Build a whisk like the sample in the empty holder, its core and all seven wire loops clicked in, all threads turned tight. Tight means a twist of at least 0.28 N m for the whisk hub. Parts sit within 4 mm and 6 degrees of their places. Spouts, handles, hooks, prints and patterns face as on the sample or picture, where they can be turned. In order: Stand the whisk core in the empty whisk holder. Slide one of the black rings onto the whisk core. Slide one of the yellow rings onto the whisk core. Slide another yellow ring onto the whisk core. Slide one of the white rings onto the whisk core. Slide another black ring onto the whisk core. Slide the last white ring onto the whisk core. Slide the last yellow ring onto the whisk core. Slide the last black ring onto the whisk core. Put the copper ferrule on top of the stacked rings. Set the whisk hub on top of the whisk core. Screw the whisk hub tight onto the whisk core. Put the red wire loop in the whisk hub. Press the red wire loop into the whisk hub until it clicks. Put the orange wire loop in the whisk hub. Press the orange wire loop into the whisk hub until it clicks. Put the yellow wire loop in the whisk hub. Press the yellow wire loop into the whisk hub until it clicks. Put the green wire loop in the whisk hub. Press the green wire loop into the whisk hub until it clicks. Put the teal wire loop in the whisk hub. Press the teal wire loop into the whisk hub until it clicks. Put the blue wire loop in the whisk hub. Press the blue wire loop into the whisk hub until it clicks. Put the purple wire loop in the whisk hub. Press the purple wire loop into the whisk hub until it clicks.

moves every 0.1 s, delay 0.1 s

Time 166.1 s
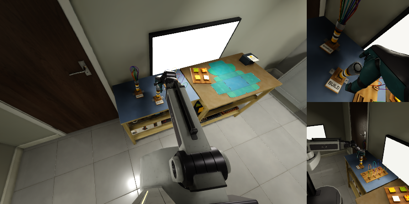C557 R509679407500600497463502593062t515492622i516603619m506536586r491530575l482531566e527626359

R506494505t500504500i499494502
R511490511499501499500t500508500i499491503
R520495523499502498500t500510500i499490502
R528502533498503498500t500510499i500490495
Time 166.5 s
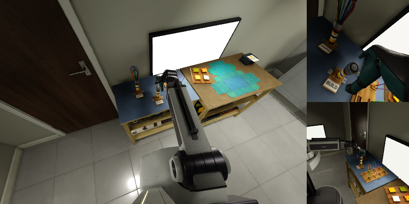C557 R514676412501600497464504593051t515498622i515594621m506536587r491531578l482532570e530624364

R532506540498503498500t500510493i500490490
R532507543498504497500t500511487i501490485
R530505546498504497500t500510487i501490488
R528502547498504497500t501509490i502490493
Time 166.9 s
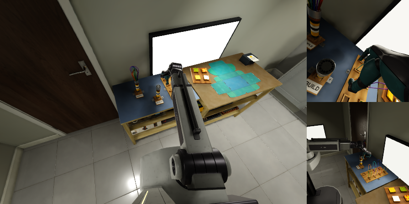C557 R528678430504600492470508595030t516513610i516579607m506536587r491531578l482532570e539625384

R528500547498505497500t501509494i501491498
R529499546498505497500t501506497i501497499
R533502542498504497500t500504498i500497500
R538506536499503497500t500503499i500499500
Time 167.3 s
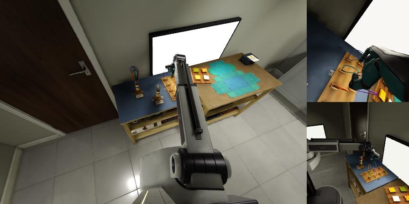C557 R541678449508599488477513596017t517522605i517573605m506536587r491531578l482532570e547624405

R540512527500503498500t500506499i501492498m500500499r500500498l501500499
R537518519500502498500t500501500i500499500m500501500r500500499l500500501
R526519511t500502499i500497499l500500501
R514517505t501500500i500502501
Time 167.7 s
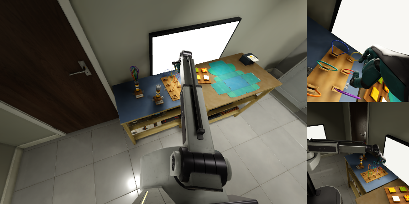C557 R556685458510599487480515597013t517525604i517569605m506536586r491531578l482532570e558630414

R505510501
hold
hold
hold
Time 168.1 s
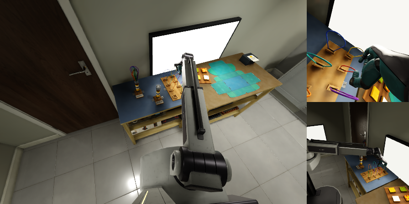C557 R557688459510599487480515597013t518525604i518570605m506537586r491531578l482532570e559632414

hold
hold
R500500500
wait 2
R499504498501501500500t500503500i500496500
R499508496t500505500i500495500
R499511497i500495499
